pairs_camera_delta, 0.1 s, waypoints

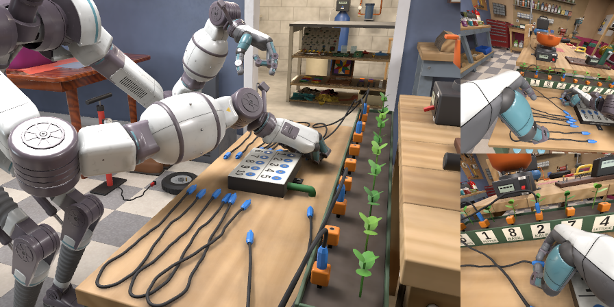R 215 12 1079, 38 52 77, 82 20 -54, 0, tips 25 42 133, 27 69 135, 9 56 78. L 81 -259 1244, -6 95 -31, -99 -4 9, 50, tips 21 -10 153, 22 -106 154, 9 -55 93. Base. Camera 409, 0 -93 -37

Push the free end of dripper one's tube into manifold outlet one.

R: position x=+0 y=-1 z=+0 rotation rx=+0.1 ry=+0.8 rz=+0.3 grip=+1 thumb thumb_x=+0 thumb_y=-1 thumb_z=+0 index index_x=+0 index_y=+1 index_z=+0 middle middle_x=+0 middle_y=-1 middle_z=+1 | L: position x=+0 y=+0 z=+0 grip=+1 index index_x=+0 index_y=+0 index_z=+0 middle middle_x=+0 middle_y=+0 middle_z=+0 | base forward=+0 left=+0 turn_left=+0.0
